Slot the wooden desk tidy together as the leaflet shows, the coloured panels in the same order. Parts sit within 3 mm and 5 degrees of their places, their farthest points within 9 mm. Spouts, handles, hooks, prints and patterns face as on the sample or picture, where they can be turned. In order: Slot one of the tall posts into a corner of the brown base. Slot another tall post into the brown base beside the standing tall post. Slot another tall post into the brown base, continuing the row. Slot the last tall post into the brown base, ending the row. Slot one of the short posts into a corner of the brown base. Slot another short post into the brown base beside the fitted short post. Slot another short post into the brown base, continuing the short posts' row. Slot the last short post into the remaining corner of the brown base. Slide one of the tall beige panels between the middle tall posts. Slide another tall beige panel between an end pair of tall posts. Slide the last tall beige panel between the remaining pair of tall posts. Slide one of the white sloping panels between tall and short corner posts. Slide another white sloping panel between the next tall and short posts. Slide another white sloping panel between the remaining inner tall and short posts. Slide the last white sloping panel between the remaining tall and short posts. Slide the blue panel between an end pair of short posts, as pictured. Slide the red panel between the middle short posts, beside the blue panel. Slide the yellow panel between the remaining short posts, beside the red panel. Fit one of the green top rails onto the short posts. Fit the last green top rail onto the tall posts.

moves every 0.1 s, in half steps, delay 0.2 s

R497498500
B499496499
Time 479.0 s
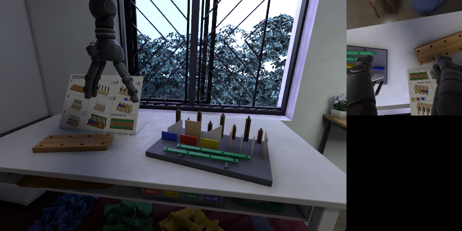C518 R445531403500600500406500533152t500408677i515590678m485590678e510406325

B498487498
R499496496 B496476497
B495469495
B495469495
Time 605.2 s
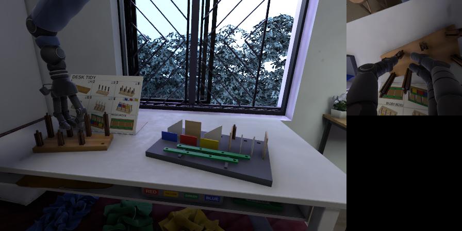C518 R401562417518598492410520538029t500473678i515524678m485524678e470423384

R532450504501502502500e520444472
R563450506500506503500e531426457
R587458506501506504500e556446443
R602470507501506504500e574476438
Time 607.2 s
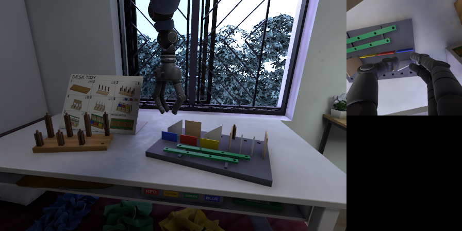C518 R501549427502600495419504559027t500474677i515524678m485524678e519418333

R606494509504508502500e520540483
R607496507504508502500
R607498507503508500500
R609496509504508502500
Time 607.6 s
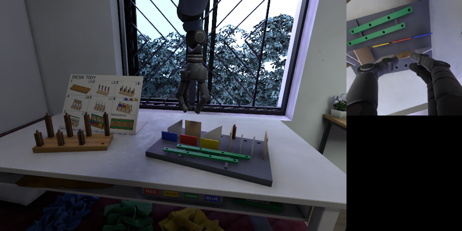C518 R527548430498600498423500564027t500474677i515524678m485524678e523424328

R606498509503508503500e494520518
R606502509504508502500
R604508507503508500500
R592520505503506500500
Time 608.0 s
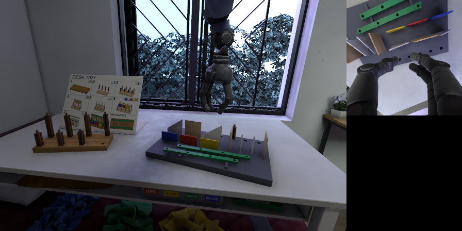C518 R547549432495600500427497568027t500474677i515524678m485524678e523428330

R575528507503504500500
R554536504502504499500e486564539
R530538501e488560532
R511530498502502499500e491542521
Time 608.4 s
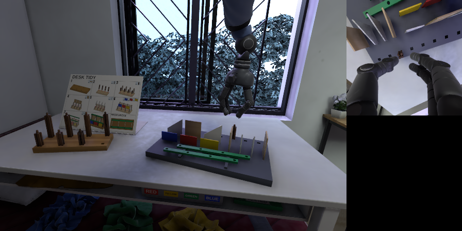C518 R564555433494600501429495571027t500474677i515524678m485524678e521437337

R502516499
R496506498
hold
hold
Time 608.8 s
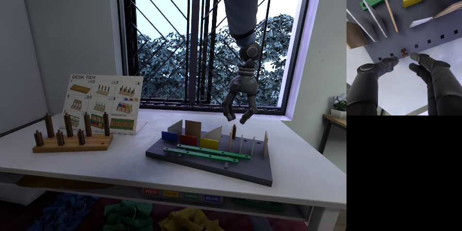C518 R566560433494600501430495571027t500474677i515524678m485524678e521441338

hold
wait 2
R496494495
hold
hold
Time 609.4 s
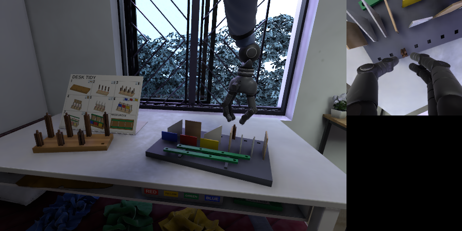C518 R566560434494600502430495571027t500474677i515524678m485524678e521441337

hold
R496502498
R496510498500502500500
R496522498
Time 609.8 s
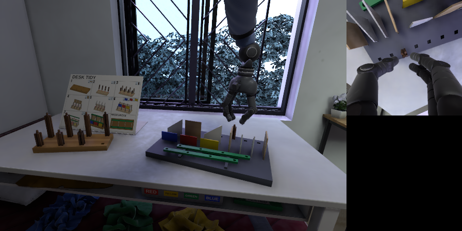C518 R566561433494600502430495571027t500474677i515524678m485524678e521441337

R497532497500502500500
R496534495
R496530495
R497520497
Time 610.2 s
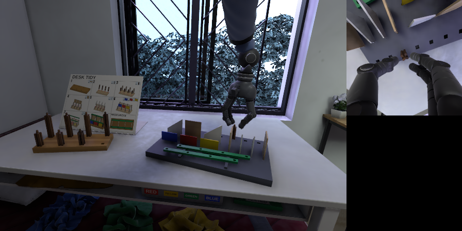C518 R566567433494600501431495572027t500474677i515524678m485524678e521445338

R497510497
R497502497
hold
Rt500505500i500495500m500497501
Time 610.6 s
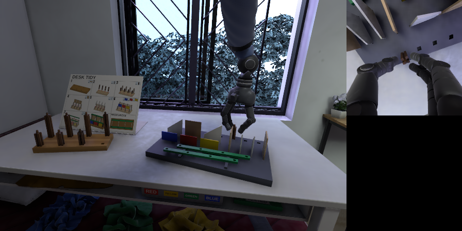C518 R566570433494600502431495572027t500474677i515524678m485524678e521447339

Rt500506500m500496501
Rt500506500i500494500m500496500
Rt500506500i500494500m500494500
Rt500506500i500494500m500494500
Rt500506500i500494500
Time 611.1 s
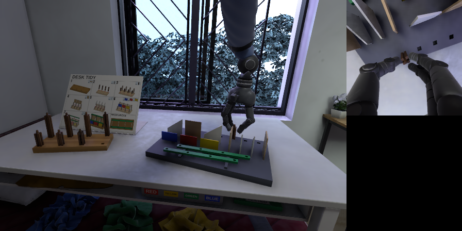C518 R566570433494600502431495572015t500481677i515518678m485520678e521448339

Rt500500499i500499499m500494499
Rm500494500
Rm500494500
Rm500495500
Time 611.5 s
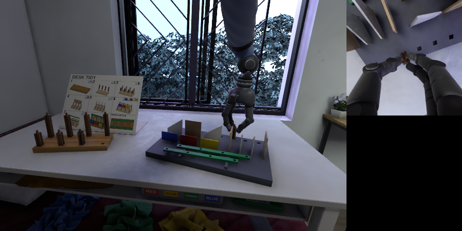C518 R566570433494600502431495572010t500482677i515517679m485513678e521448339

Rt500502499i500498499m500499499
Rt500505499i500496499m500498499
R496494498t500506498i500495498m500498498
R496486498
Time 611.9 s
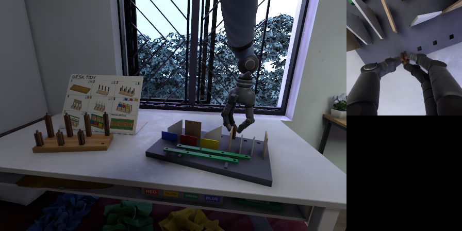C518 R566570433494600502431495572008t500482676i515517678m485509678e521448338

R496474498i500494498m500498499
R497454497
R496436498
R492414499e492458507
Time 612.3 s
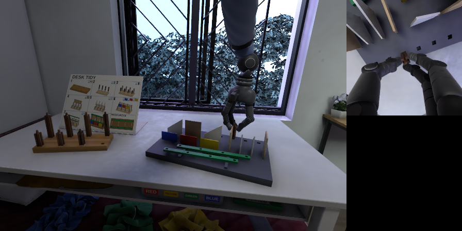C518 R566566433494600502431495572005t500484676i515517678m485507676e521445337

R486402499
R468392496498498501500
R447402493498494501500
R420424490498492501500
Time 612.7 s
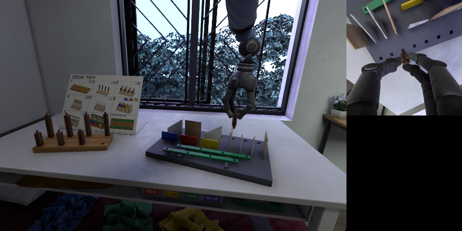C518 R564549433494600502431495572005t500484676i515517678m485506676e522433333

R402452488498492501500
R388480487498490501500e507480478
R385502486498490501500
R382514489498490501500
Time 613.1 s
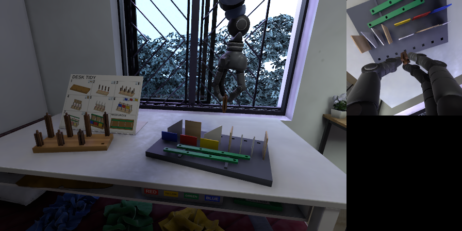C518 R548536431494600502427495568005t500484676i515517678m485506676e525424325

R385518489500490500500
R383518488501490502500
R382518486500490503500e500508506
R385518486500490503500e496506511
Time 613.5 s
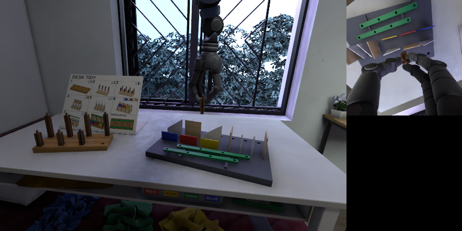C518 R520540428495600501421496562005t500484676i515517678m485506676e527425321

R383520488498488501500e493508519
R386520488498488501500e491512523
R385518489500490503500e491512523
R386516488500490503500e491514523
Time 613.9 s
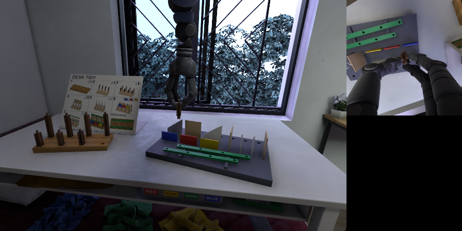C518 R500544426495600500417496556005t500484676i515517678m485506676e525425324

R385516486501490502500e487512530
R383518488500490500500e482514540
R386518488498490501500e480510541
R383518488500490503500
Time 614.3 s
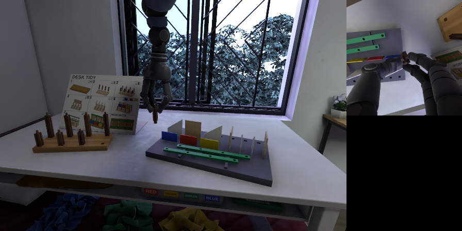C518 R473549423495600500413496549005t500484676i515517678m485506676e522427331

R386518488501490502500
R388520487500490500500
R390524487498490501500e466516556
R394530488498490501500e466520556
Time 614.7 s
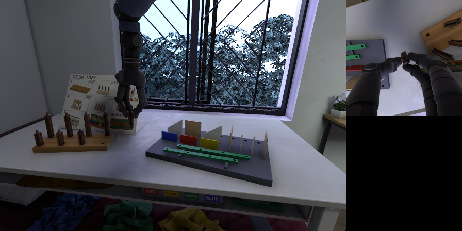C518 R449554420495600499410496543005t500484676i515517678m485506676e516429341

R411534490501492502500e470526548
R433538490501494502500e478530535
R458536494e484528524
R476528497500498500500
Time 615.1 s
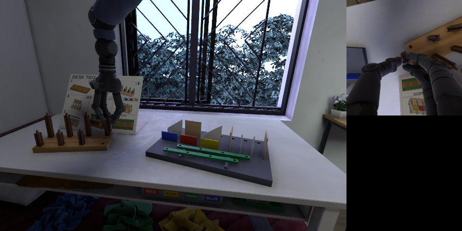C518 R432560418495600499407496537005t500484676i515517678m485506676e509433352

R487518498
R494508500
hold
hold
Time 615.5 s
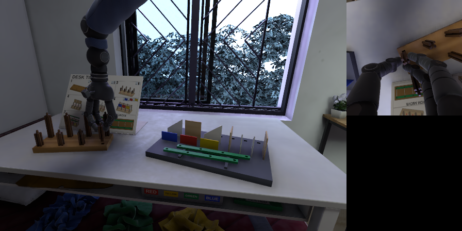C518 R428566418495600499407496536005t500484676i515517678m485506676e507436355

hold
hold
hold
R499498498
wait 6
R499498498501502502500
R499500498500506503500
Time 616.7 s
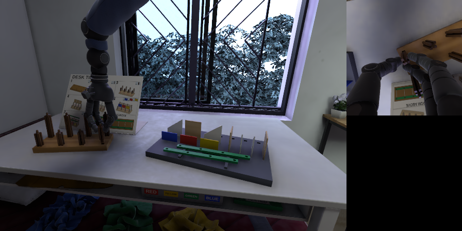C518 R428566418495600499407495536005t500484676i515517678m485506676e508436355

R500502497500506503500
R499502496501506502500
R499504496
R499506498500502500500
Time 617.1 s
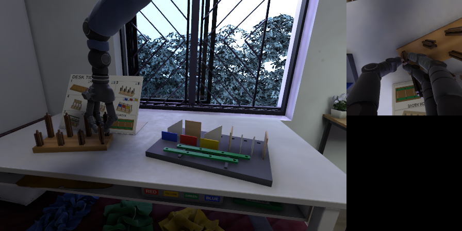C518 R428567418493600499409494540005t500484676i515517678m485506676e509438353

R497506500
R497504500
R499502498
R499500498
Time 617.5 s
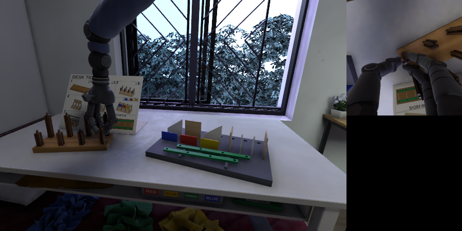C518 R428569418493600499409494541005t500484676i515517678m485506676e509439354

Rt500503499i500493498
hold
Ri500494498
Rt500501500i500498500
Rt500499500i500501500m500501500
Rt500498500i500503500m500503500
R496498498t500496500i500504500m500504500
Rt500496500i500504500m500505500
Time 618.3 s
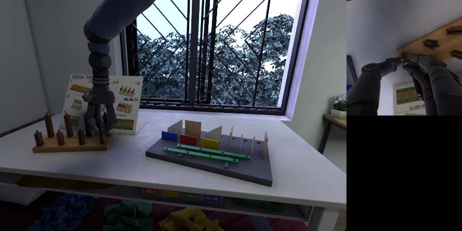C518 R428569418493600499409494541007t500483676i515518678m485507676e509439353

Rt500492500i500506500m500514501
R499496498t500495501i500503500
Rm500511502
Rt500499500
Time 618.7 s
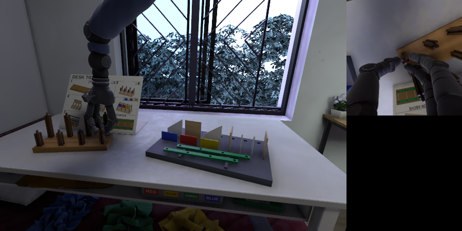C518 R428569418493600499409494541020t500477676i515523678m485516677e509439353

hold
hold
R497494500m500501500
R497486500
R497474500
